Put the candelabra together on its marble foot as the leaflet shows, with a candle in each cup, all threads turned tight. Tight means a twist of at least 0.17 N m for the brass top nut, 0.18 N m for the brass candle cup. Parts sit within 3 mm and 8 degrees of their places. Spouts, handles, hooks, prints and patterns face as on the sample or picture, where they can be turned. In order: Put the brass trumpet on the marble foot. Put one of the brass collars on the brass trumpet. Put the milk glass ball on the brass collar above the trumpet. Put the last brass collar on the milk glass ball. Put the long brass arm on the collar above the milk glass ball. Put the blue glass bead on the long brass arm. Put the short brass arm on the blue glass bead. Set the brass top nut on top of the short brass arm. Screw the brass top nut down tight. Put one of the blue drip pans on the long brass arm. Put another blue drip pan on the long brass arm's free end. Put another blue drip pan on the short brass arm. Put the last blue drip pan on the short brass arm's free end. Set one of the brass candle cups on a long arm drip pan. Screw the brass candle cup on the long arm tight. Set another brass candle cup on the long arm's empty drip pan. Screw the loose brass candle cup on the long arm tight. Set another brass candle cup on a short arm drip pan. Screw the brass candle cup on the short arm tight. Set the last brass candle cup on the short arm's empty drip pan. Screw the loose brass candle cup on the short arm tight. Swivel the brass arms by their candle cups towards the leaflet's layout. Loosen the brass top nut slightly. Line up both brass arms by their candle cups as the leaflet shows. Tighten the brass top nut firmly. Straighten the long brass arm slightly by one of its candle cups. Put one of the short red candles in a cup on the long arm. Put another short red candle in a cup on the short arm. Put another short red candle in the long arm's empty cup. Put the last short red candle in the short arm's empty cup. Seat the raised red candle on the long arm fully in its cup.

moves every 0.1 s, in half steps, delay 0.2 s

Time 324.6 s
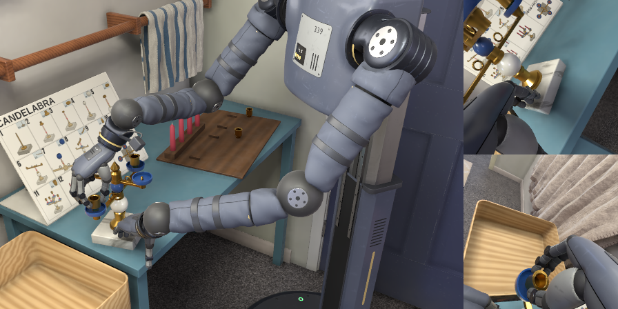C529 R424671497500600500416500446019t515529625i524562625m506563626r490543556l478542550e489637575 L449708498484598508552516416096t515512623i521394624m504393625r487393622l472396602e540639462

R500504500502608500500e502472402
R500504498502608500500e477448412
R500504498502606500500e458426418
R500502500502592498500e459422429
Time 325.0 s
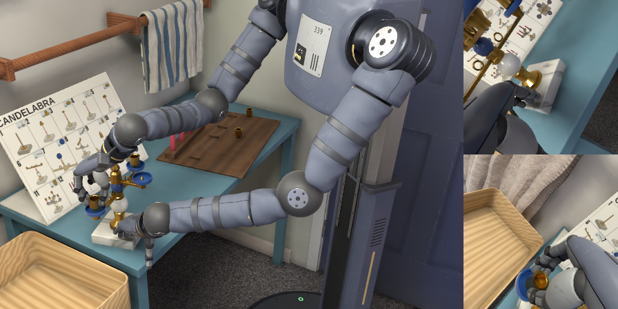C529 R424671497500600499403501524019t515529625i524562625m506563625r490543556l478542550e490634557 L449708498484598508552516416096t515512623i521394624m504393625r487393622l472396602e540639462

R500502500500574498500e469426439
R500502500500546500500
R502502500500518500500
R502502500500504498500
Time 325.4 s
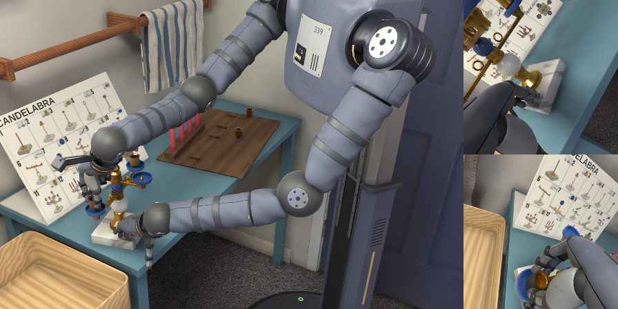C529 R424671497500600500449500586019t515529625i524562625m506563625r490543556l478542550e482619542 L449708498484598508552516416096t515512623i521394624m504393625r487393622l472396602e540639462

R500502500
hold
Rt501513497i499497499m500491496
Rt500505499i499499500m500496499
